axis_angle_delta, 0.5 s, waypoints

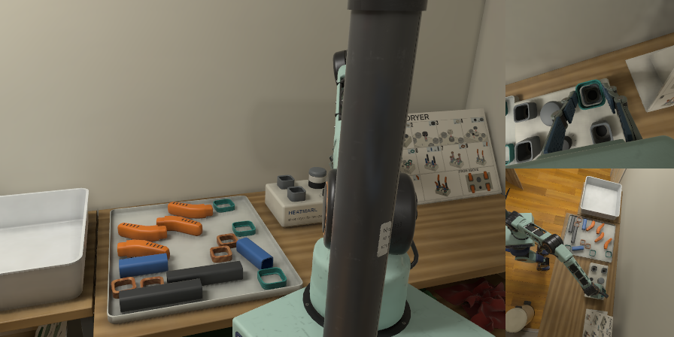R 599 -551 140, 47 -16 -87, -32 -95 0, 58. Base. Camera -317 415 608, 77 -52 -35, -56 -83 1

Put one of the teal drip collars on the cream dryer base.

position: 0.1 -0.1 -1.7; rotation: 0.39 0.92 0.00 0.5; gripper: 4.8
base: 0.0 0.0 0.0
